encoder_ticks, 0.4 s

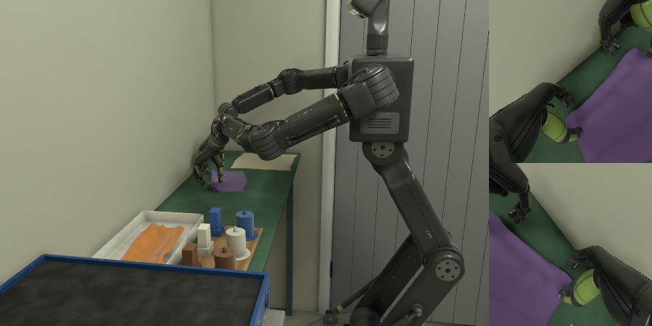R joints 83 35 -106 70 80 -44 24, 609 -211 33, -17 -5 -98, 94 30 -18, 51, tips 15 12 124, 23 79 125, 6 79 125, -10 41 62, -21 40 56. L joints 62 4 -71 66 36 -76 56, 573 -33 33, -18 0 -98, -98 5 18, 52, tips 15 -12 124, 23 -79 125, 6 -78 125, -10 -41 62, -22 -40 57. Torso joints 479. Base. Camera 165 1433 532, 18 -94 -28, -98 -18 -2
2994,2447,844,2840,2961,1545,2320,51,15,12,124,23,79,125,6,79,125,-10,41,62,-21,40,56,2757,2095,1235,2795,2462,1184,2684,52,15,-12,124,23,-79,125,6,-78,125,-10,-41,62,-22,-40,57,479,0,0,2048

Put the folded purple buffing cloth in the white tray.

2994,2460,842,2860,2936,1563,2341,55,15,11,124,23,82,125,6,82,125,-10,41,65,-22,40,58,2754,2100,1231,2813,2435,1187,2711,55,15,-12,124,24,-81,125,6,-82,126,-10,-41,64,-22,-40,58,479,0,0,2048
